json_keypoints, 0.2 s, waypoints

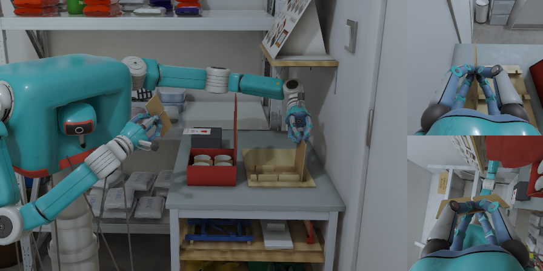R 358 48 237, 0 95 30, -70 21 -68, 2, tips 0 -9 122, 9 0 123, 0 7 123, -8 0 123. L 642 421 133, 49 -69 -53, -37 -72 59, 2, tips 0 8 122, 8 0 122, 0 -7 122, -9 0 122. Base. Camera 1211 -907 608, -55 77 -31, 81 58 0
{"right": {"points": [358.0, -66.1, 201.2, 366.3, 46.1, 244.4, 350.6, 50.9, 229.2], "thumb": [0.0, -8.6, 122.1], "index": [8.6, 0.0, 123.2], "middle": [0.0, 7.1, 123.0], "ring": [-7.6, 0.0, 122.8]}, "left": {"points": [583.4, 503.4, 196.3, 638.4, 412.7, 139.0, 646.3, 428.3, 126.1], "thumb": [0.0, 8.0, 121.5], "index": [7.7, 0.0, 122.3], "middle": [0.0, -7.1, 122.1], "ring": [-9.0, 0.0, 122.1]}, "base": [0.0, 0.0, 0.000]}

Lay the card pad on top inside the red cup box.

{"right": {"points": [358.6, -65.8, 201.9, 365.5, 47.0, 243.6, 351.5, 51.1, 229.9], "thumb": [0.0, 2.3, 115.3], "index": [-6.4, 4.0, 114.9], "middle": [-1.0, -9.7, 112.8], "ring": [5.5, 4.0, 114.6]}, "left": {"points": [583.4, 503.4, 202.3, 638.7, 413.3, 144.5, 646.0, 427.7, 132.6], "thumb": [0.0, -2.1, 115.3], "index": [-9.6, 0.0, 110.8], "middle": [0.0, 10.5, 110.4], "ring": [8.6, 0.0, 111.4]}}
